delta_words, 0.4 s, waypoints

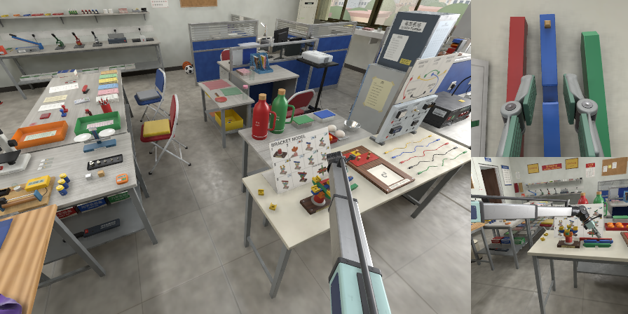R 624 857 876, 53 81 26, 45 0 -89, 28. Base. Camera 926, 0 63 78, 100 0 0

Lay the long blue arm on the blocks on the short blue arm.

R left 4 down 41 near 2 tipaway 0 B500500500
